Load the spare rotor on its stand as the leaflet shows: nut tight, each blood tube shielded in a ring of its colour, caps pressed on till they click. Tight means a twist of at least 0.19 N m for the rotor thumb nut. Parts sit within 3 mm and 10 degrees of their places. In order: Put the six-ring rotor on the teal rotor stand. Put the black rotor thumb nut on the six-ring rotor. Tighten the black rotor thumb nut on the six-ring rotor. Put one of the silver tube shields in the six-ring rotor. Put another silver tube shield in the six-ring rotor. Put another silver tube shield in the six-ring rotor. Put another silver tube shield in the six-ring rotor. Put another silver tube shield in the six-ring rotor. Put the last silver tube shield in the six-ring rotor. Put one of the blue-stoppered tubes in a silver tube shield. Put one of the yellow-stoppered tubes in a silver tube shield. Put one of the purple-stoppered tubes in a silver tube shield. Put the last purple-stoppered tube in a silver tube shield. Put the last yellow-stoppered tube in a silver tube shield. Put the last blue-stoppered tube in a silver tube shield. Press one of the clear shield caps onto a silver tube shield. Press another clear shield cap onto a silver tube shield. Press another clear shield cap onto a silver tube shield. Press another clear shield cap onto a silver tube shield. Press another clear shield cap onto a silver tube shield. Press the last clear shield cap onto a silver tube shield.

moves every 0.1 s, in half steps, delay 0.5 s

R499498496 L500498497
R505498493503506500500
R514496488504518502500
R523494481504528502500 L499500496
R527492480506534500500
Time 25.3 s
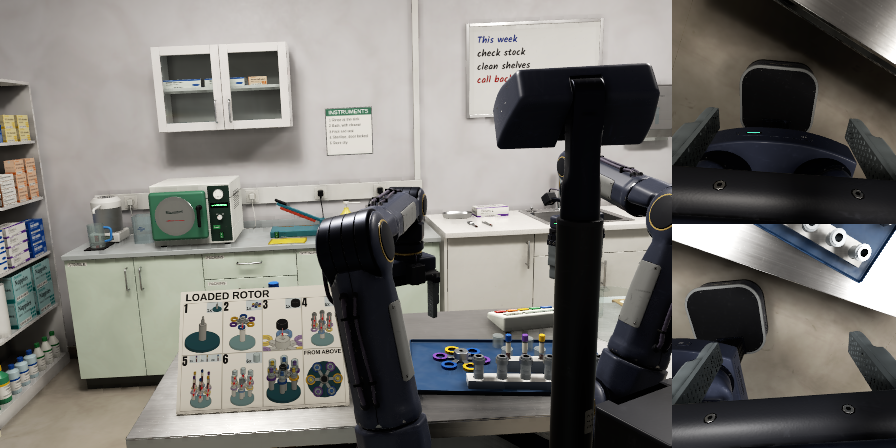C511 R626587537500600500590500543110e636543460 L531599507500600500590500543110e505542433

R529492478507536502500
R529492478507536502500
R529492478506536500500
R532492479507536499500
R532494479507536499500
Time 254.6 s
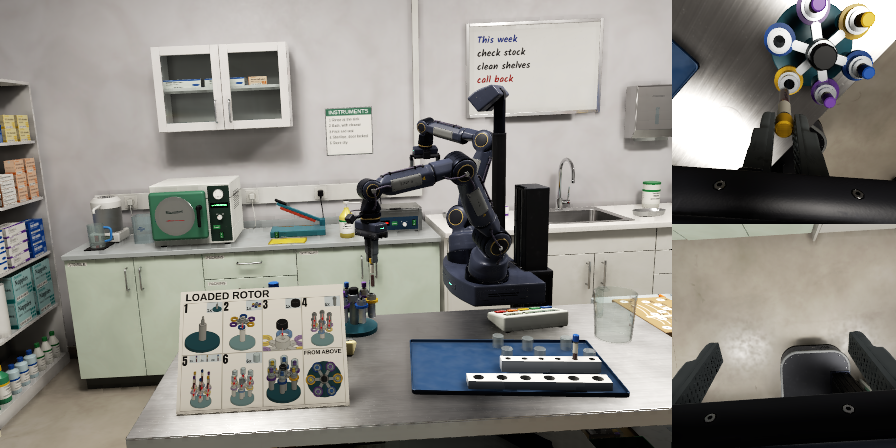C511 R602568905498596528600500507110e658531837 L523614679501600500442500582015e599543698

hold
hold
L504498499
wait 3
L502506499
L502514499
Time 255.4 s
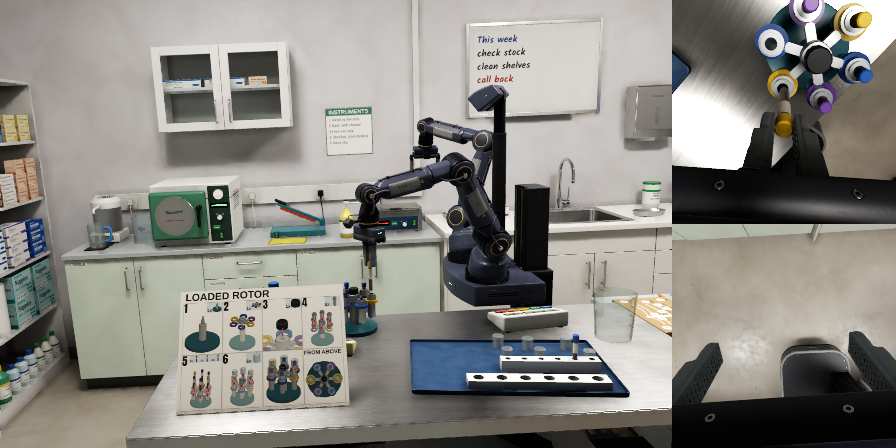C511 R602568905498596528600500507110e658531837 L522617679500600501443500582015e597544698

L502518499
L502520499498500501500
L503530500
L503542500
L503548500
L503550500
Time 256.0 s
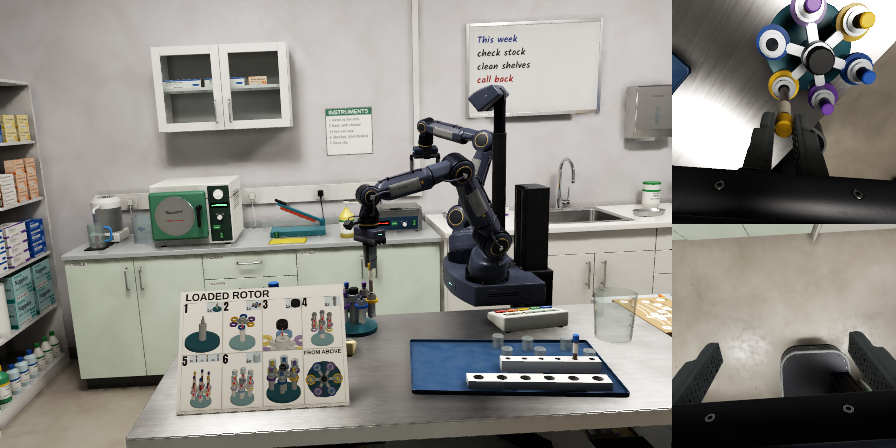C511 R602568905498596528600500507110e658531837 L523619679500600501443500582015e597544697

L503546500
L501538502
L501528502
L503518500
L503508500
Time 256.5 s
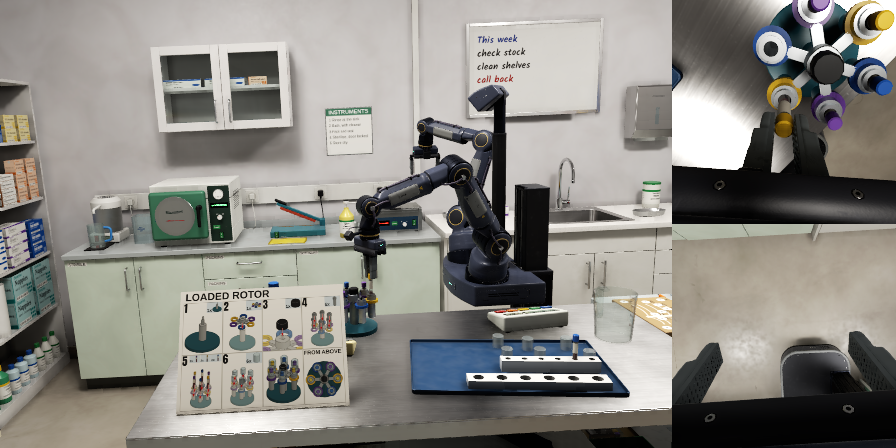C511 R602568905498596528600500507110e658531837 L522629679500600500443500582015e595546696

hold
hold
hold
L502498499500500500500
hold
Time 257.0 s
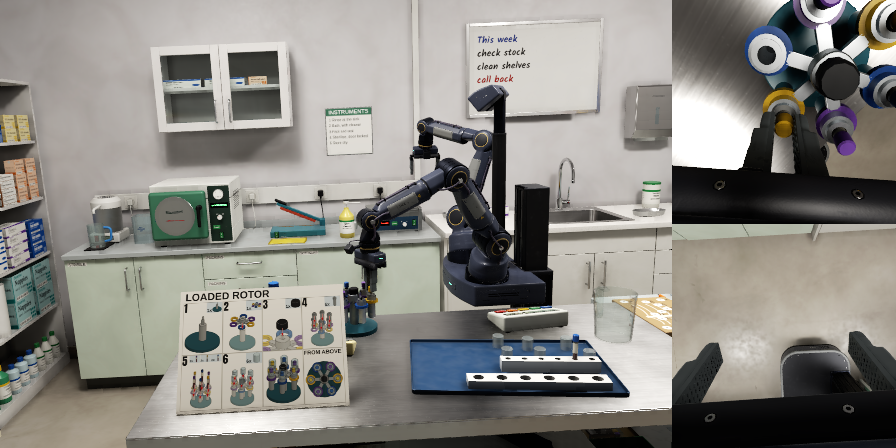C511 R602568905498596528600500507110e658531837 L522638679500600500443500582015e592548696

hold
L501500502
L501500502500500500515
hold
hold
hold
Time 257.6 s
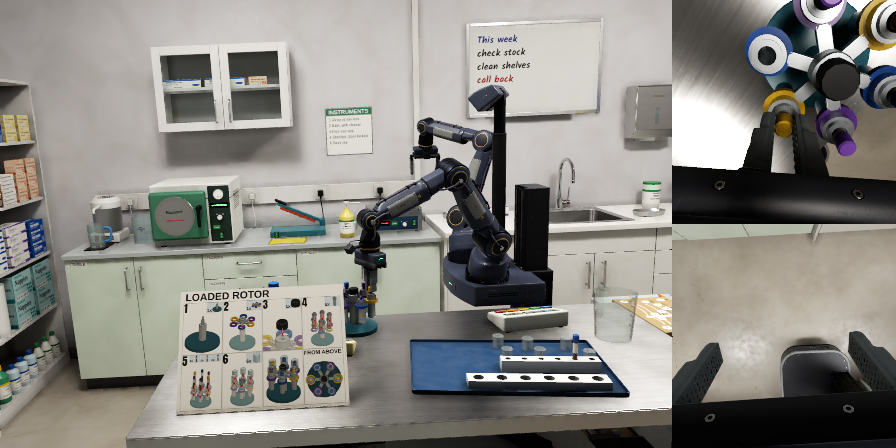C511 R602568905498596528600500507110e658531837 L522638679500600500443500582015e592548696

hold
L503498500
hold
L503484500
L504464499
L513442494500498500500
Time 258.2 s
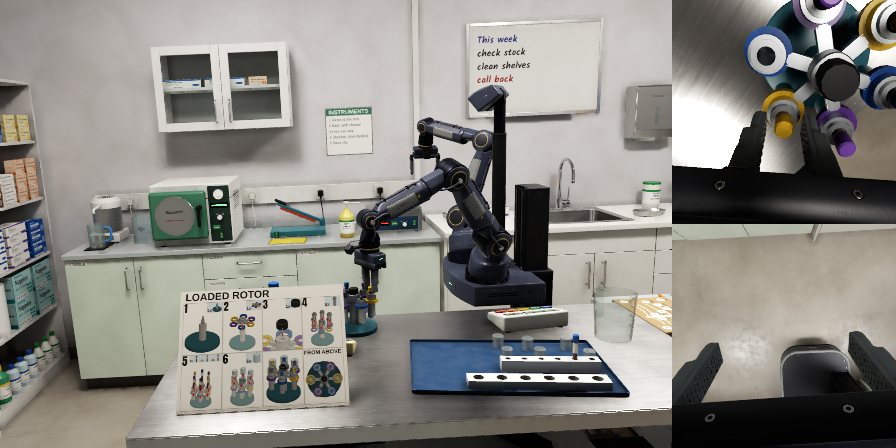C511 R602568905498596528600500507110e658531837 L522638679500600500443500582030e592548696

L525428487500496500506
L546440471500494500500
L571468454500492500500
L589492441500488500500
L593500437500486500500
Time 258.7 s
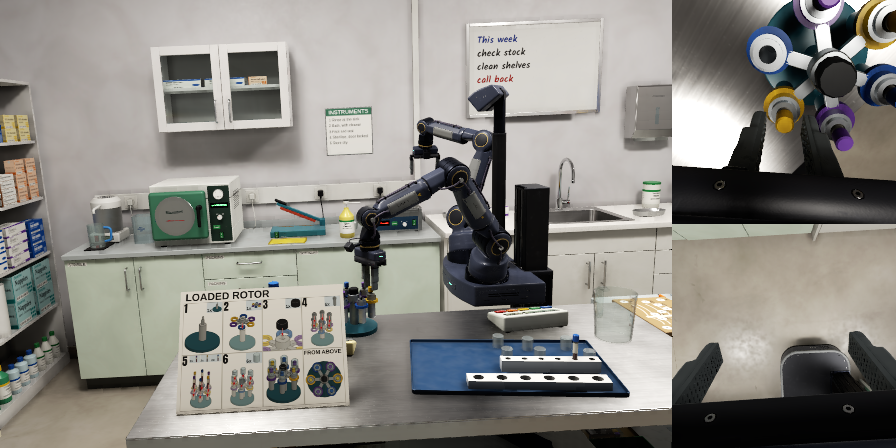C511 R602568905498596528600500507110e658531837 L522635679500600500443500582030e593547696

L596504437502486499500
L596506437502488499500
L595506439500488500500
L593506437499486498500
L593506437499486498500
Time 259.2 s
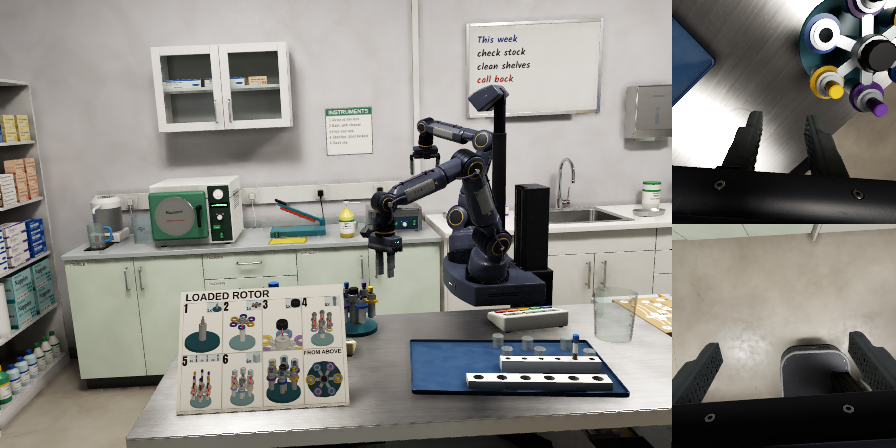C511 R602568905498596528600500507110e658531837 L536624669499600500437500578036e607540695

L596506435500486500500
L596504437500488500500
L596506437500486500500
L595506439499486498500
L596506437499486498500
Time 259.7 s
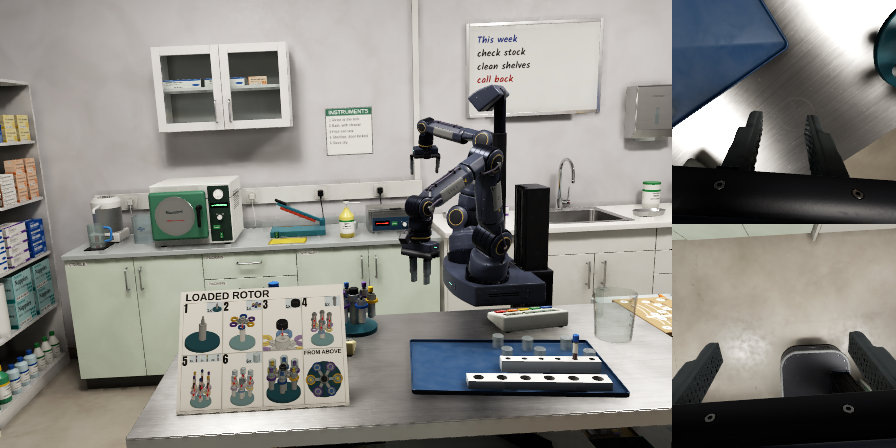C511 R602568905498596528600500507110e658531837 L559625654499600500429499571036e620536695

L596506437500488500500
L593506437500488500500
L592506438499486498500
L596506437499486498500
L593506440500488500500
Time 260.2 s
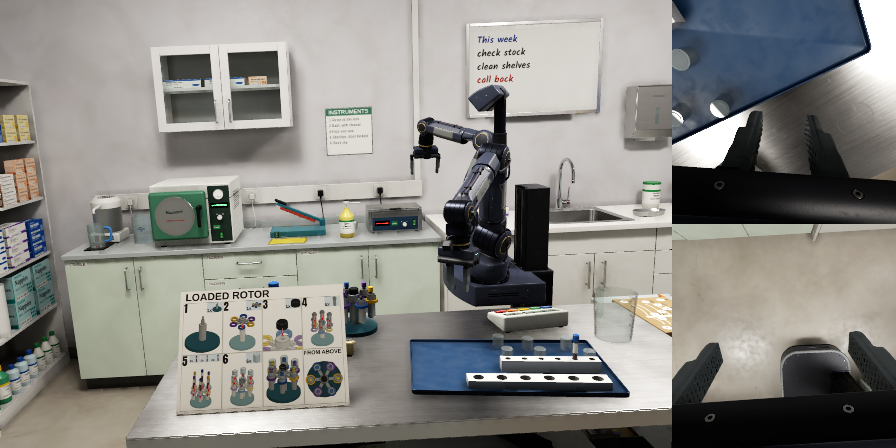C511 R602568905498596528600500507110e658531837 L587627635500600500420500560036e625536694

L592506438500488500500
L593504437500486500500
L595506439497486500500
L595506439497486500500
L593506440500488500500
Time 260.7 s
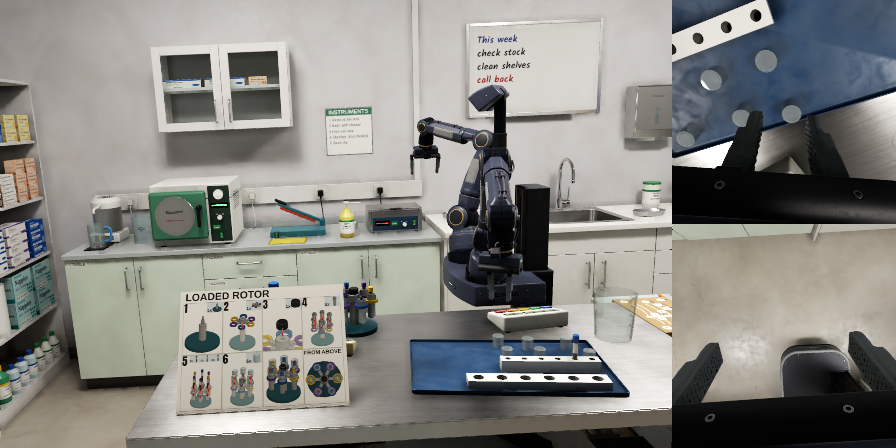C511 R602568905498596528600500507110e658531837 L610629619500600500414500550036e625540688

L581512447500488500500
L565524459499490498500
L539528475
L515528490
L504520499
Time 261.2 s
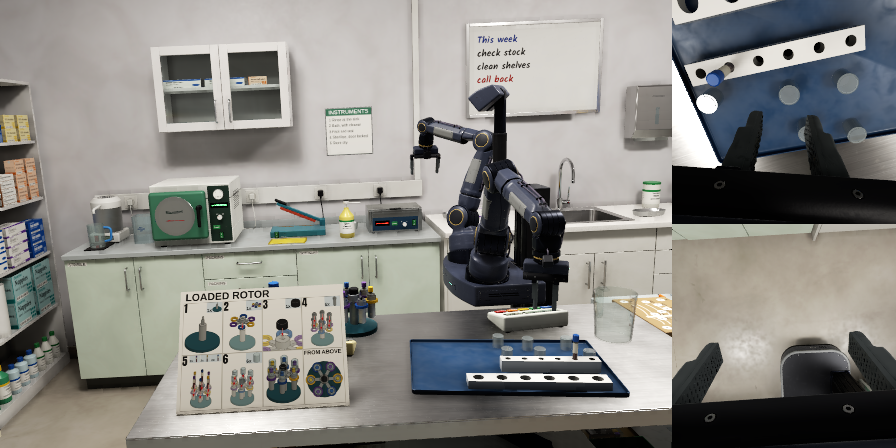C511 R602568905498596527600500507110e658531837 L637631600500600500408500538036e626550674

hold
hold
hold
hold
hold
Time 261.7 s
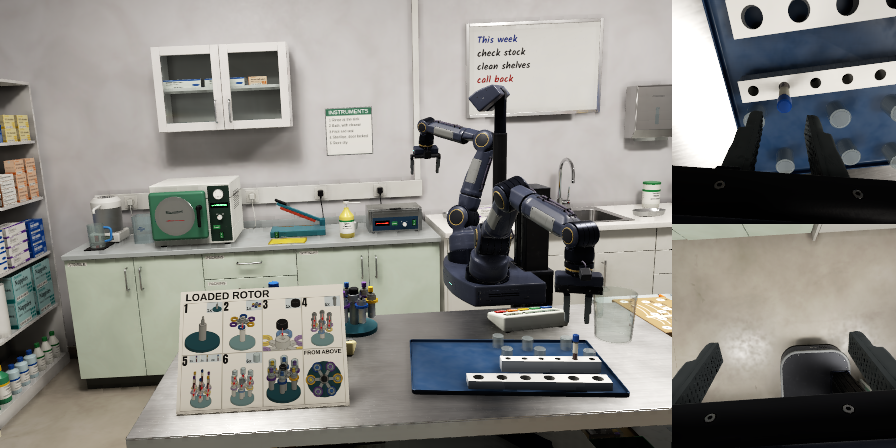C511 R602568905498596528600500507110e658531837 L652637590500600500405500532036e631561663

L498498501
L497498503
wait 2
L500512503
L500526503
L500536503
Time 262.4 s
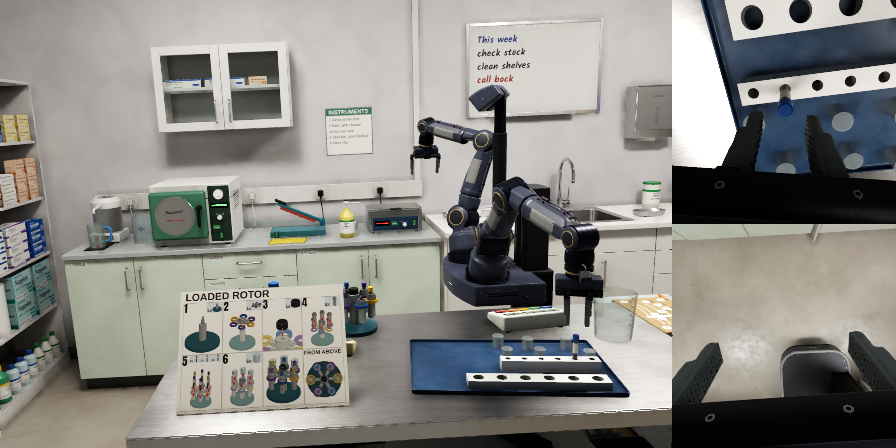C511 R602568905498596528600500507110e658531837 L652638590500600500405500532036e631562663

L500536503
L500532503
L501522502
L501510502
hold
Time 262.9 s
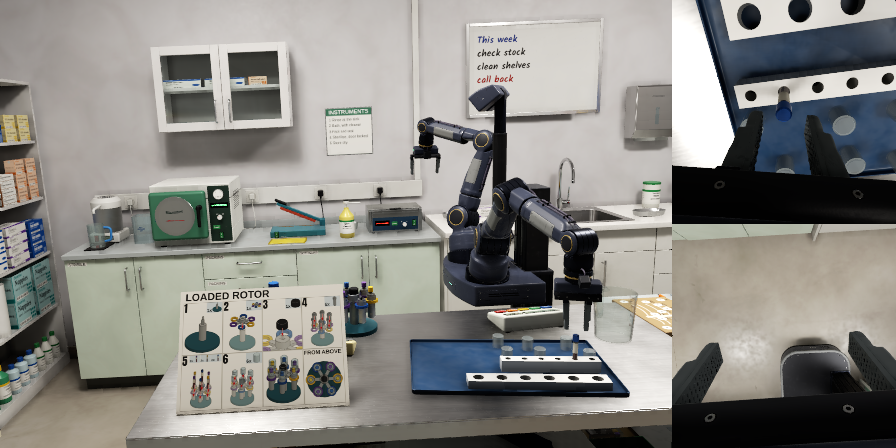C511 R602568905498596528600500507110e658531837 L651641590500600500405500532036e631562663

hold
L500498503500498500475
hold
hold
hold
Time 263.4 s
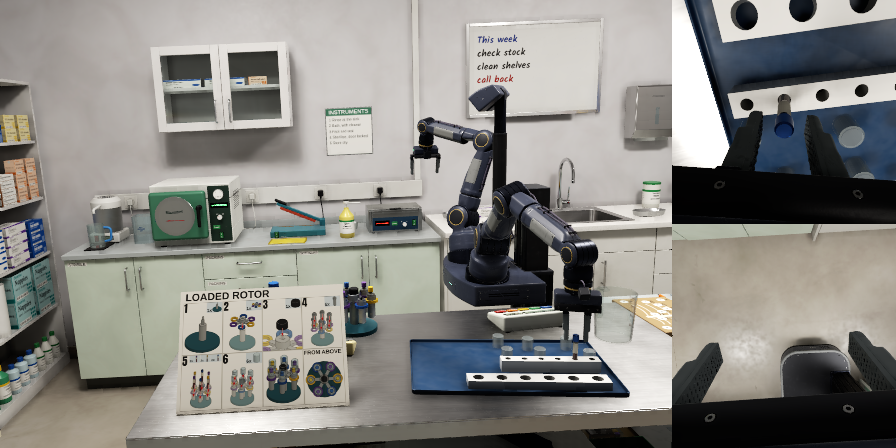C511 R602568905498596528600500507110e658531837 L652649590500600500405500532036e630565661

hold
hold
hold
hold
L498478501
L498454501
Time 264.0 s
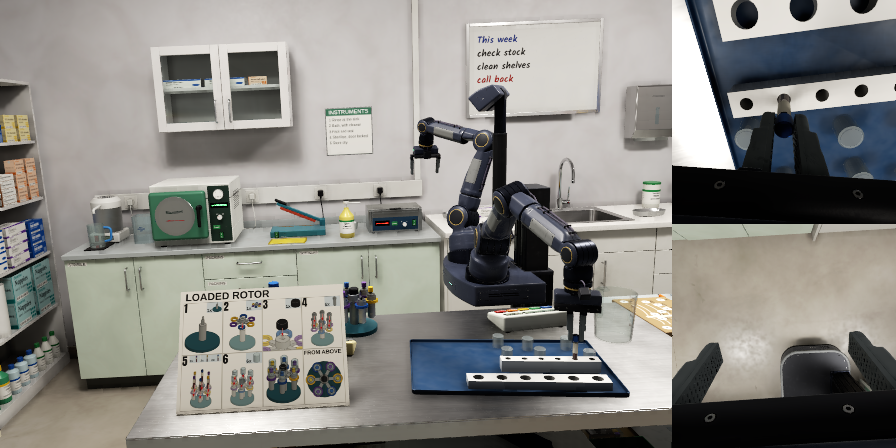C511 R602568905498596528600500507110e658531837 L651649590500600500405500532015e630565661

L495424504
L489410509500502500500
L466416521500504500500
L442438536501506502500
L421462546500506500500
L409478553500508500500
L403486555500508500500
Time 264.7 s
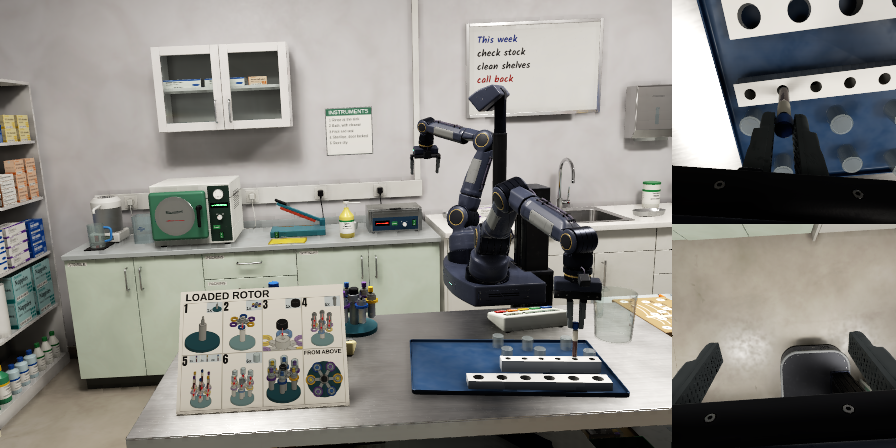C511 R602568905498596528600500507110e658531837 L651640590500600500405500531015e631562663

L403486555501508502500
L404486554501508502500
L406488553500508500500
L403488555500510500500
L403486555500508500500
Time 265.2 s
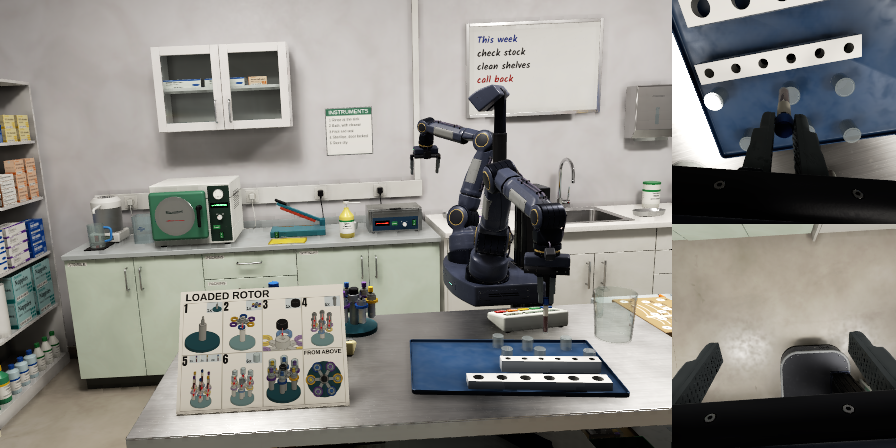C511 R602568905498596528600500507110e658531837 L632625601500600500407500537015e626549675

L403486555501508502500
L404488554501508502500
L404488554500508500500
L406486553500508500500
L404486554501508502500
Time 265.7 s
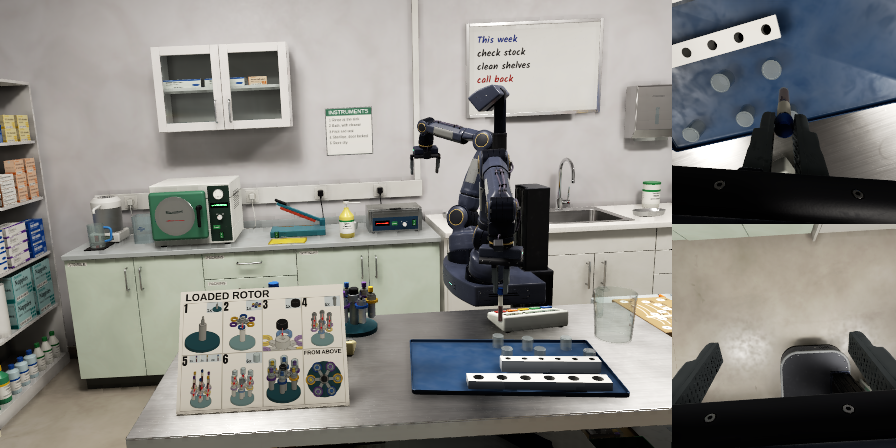C511 R602568905498596528600500507110e658531837 L606622616500600499410500544015e624540687

L406488553501508502500
L404488554500510500500
L404488554500510500500
L404488554500508500500
L404488554500508500500
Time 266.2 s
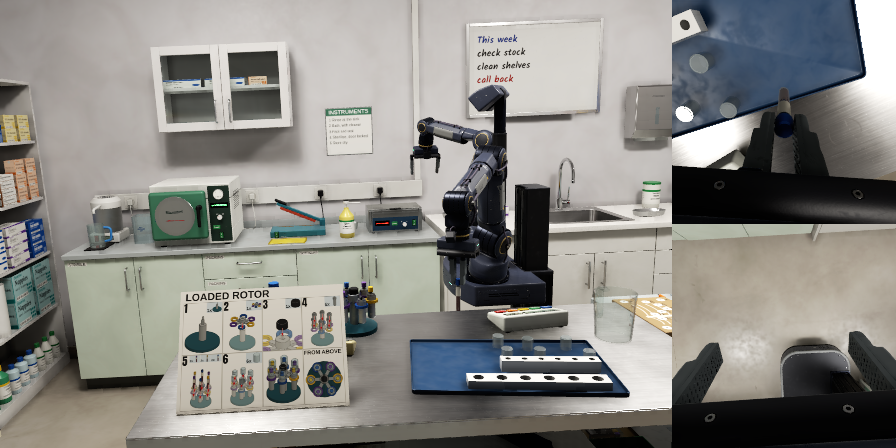C511 R602568905498596528600500507110e658531837 L580619630500600499414500551015e622537693

L403486555501508502500
L404486554501508502500
L404488554500508500500
L408488552500508500500
L409488553501508502500
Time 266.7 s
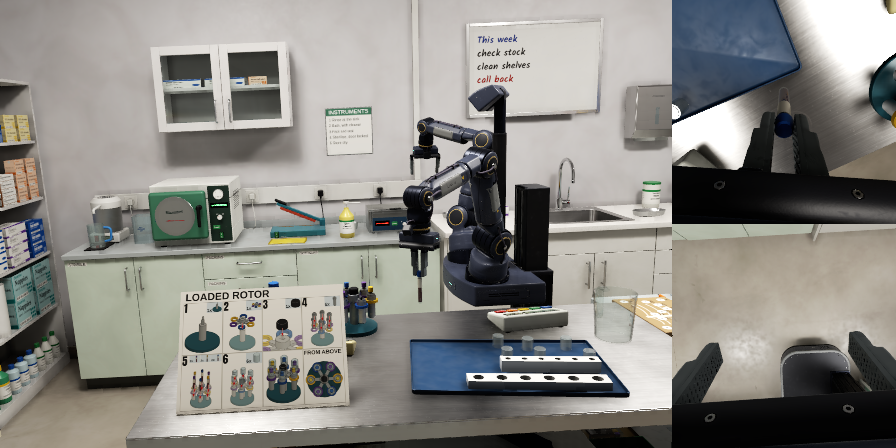C511 R602568905498596528600500507110e658531837 L555616645500600500418500558015e614539693

L413490549500508503500
L428502542498506501500
L446514532500506500500
L472522516
L491524505
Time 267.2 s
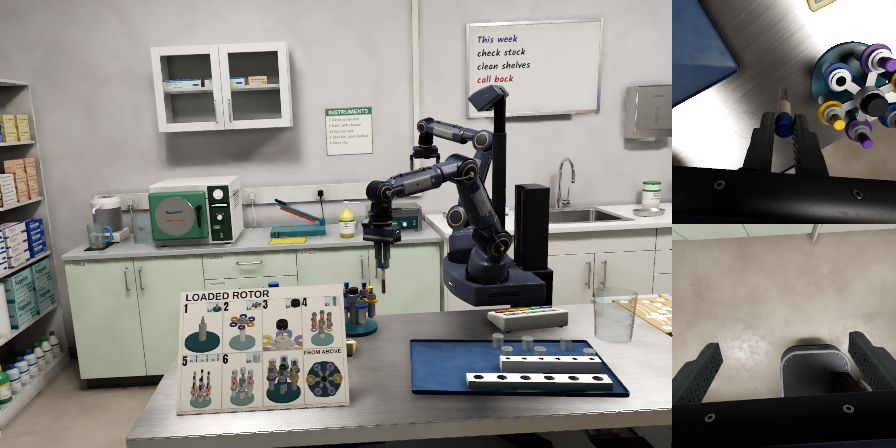C511 R602568905498596528600500507110e658531837 L529613659501600500423500564015e599544695

L501516502
hold
hold
hold
hold
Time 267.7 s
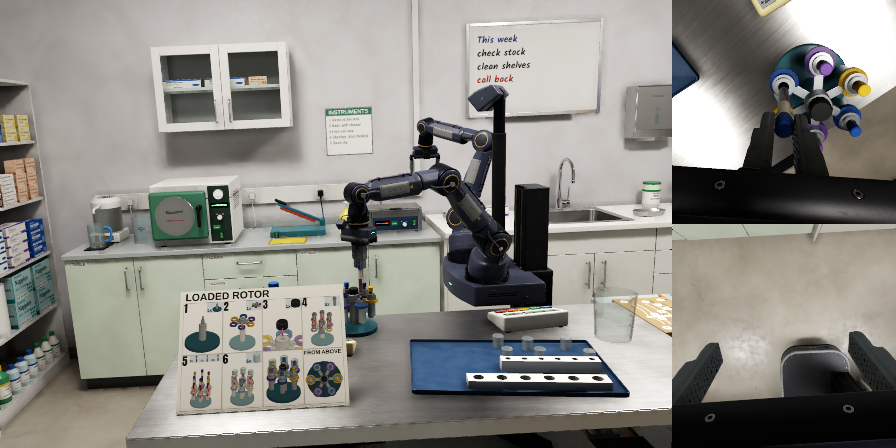C511 R602568905498596528600500507110e658531837 L514616668500600500426500567015e586552697

hold
L504500499
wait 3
L503506500
L503512500
L503518500
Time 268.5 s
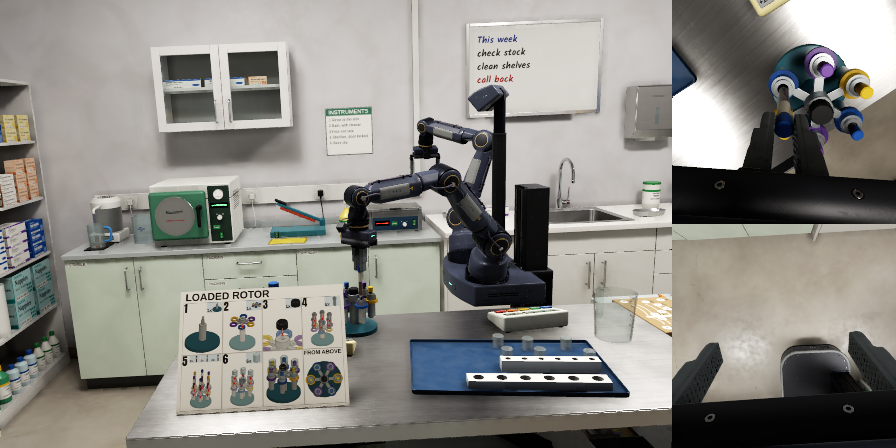C511 R602568905498596528600500507110e658531837 L514617668500600500426500567015e586552697

L503520500
L503530500
L503542500
L502548499
L501550502
L501546502
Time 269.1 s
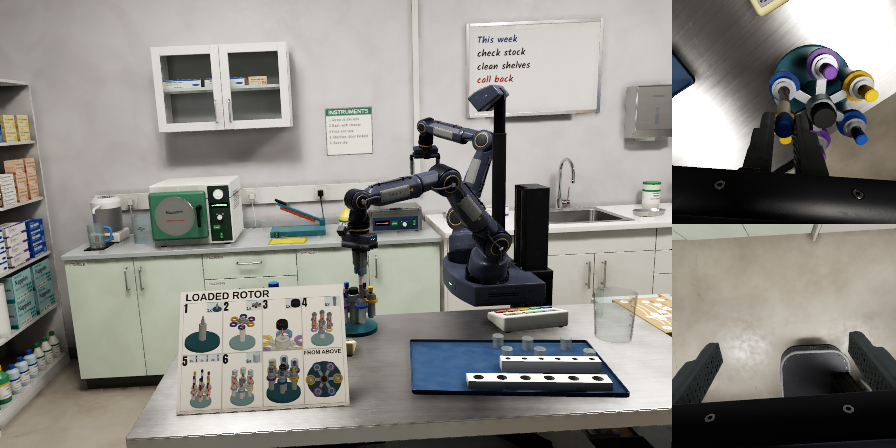C511 R602568905498596528600500507110e658531837 L514621667500600500426500567015e586552697

L503538500e497510490
L503528500
L503518500
L501508502
hold
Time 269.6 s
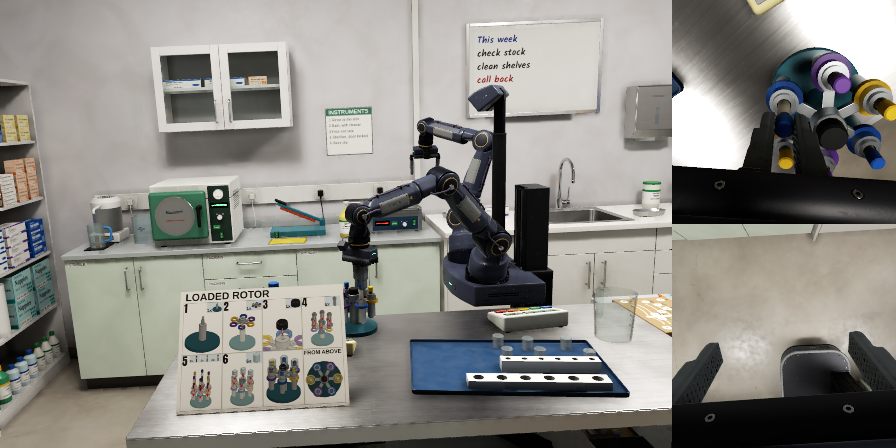C511 R602568905498596528600500507110e658531837 L514631667500600500426500567015e584554696

hold
L503500500500500500515
hold
hold
hold
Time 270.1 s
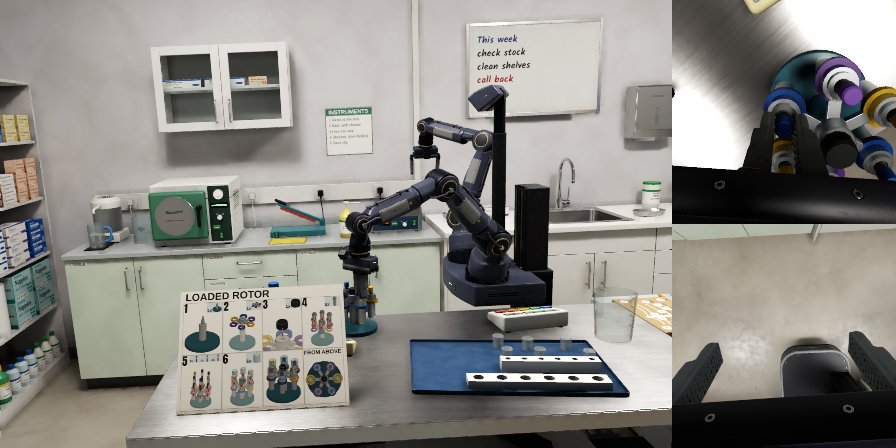C511 R602568905498596528600500507110e658531837 L514638667500600500426500567015e584556694

hold
L501498502
L501496502
L501480502
L503458500
L513438497498498501500
L526432491498496501520
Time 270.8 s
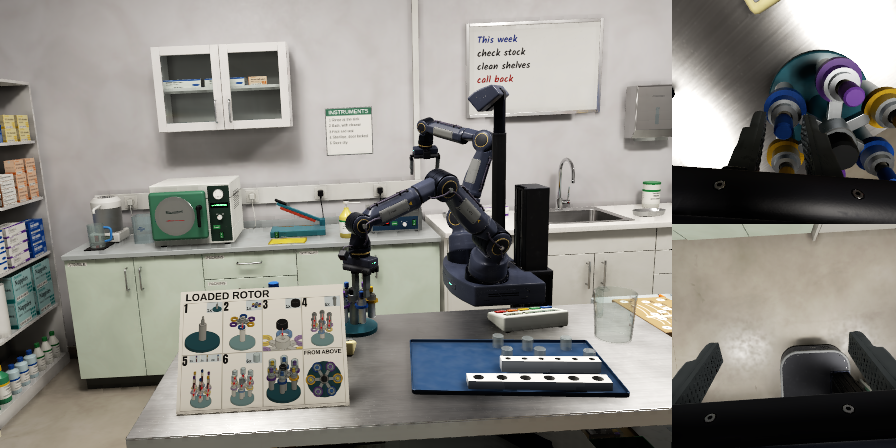C511 R602568905498596528600500507110e658531837 L514639667500600500426500567030e584556694

L552452485500494500500
L576478475502492499500
L591502468500490500500
L599512466500488500500
L602518466500488500500
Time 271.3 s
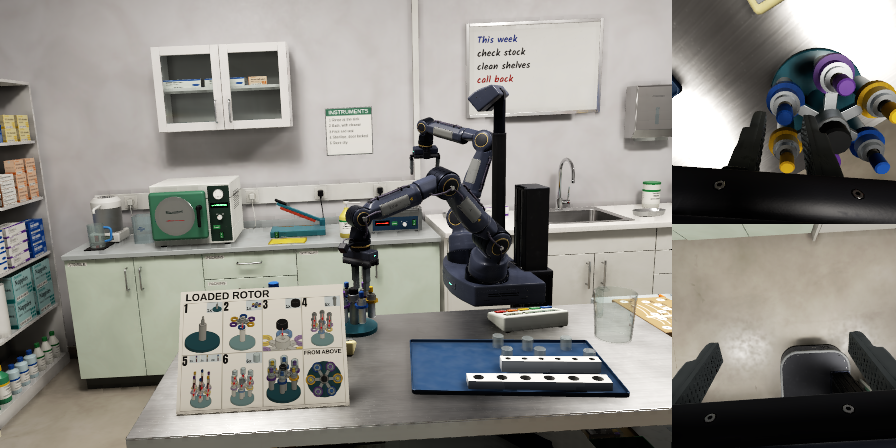C511 R602568905498596528600500507110e658531837 L515631667500600500426500567030e586553695

L601518468500488500500
L599516469500488500500
L602516466502486499500
L602518466502486499500
L599518469499488498500
